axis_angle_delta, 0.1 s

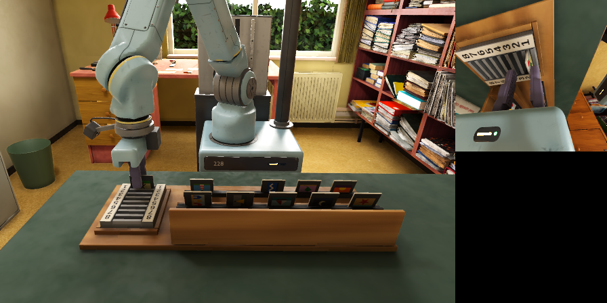R 479 -198 65, 0 1 -100, -100 0 0, 25. Base. Camera 995 -36 355, -91 2 -42, 1 100 2

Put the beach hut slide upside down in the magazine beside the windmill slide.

position: -0.1 -0.1 0.2
base: 0.0 0.0 0.0
